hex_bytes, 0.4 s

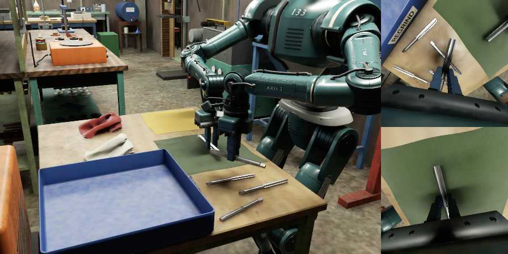R 79 488 1069, 0 100 1, -92 0 -40, 16. L 126 429 870, 0 100 -1, 57 1 82, 15. Base. Camera 518, 1 37 93, 100 -2 0

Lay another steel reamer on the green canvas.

8027E5833800800800FFF7F07EE80480480186BFFF800800800
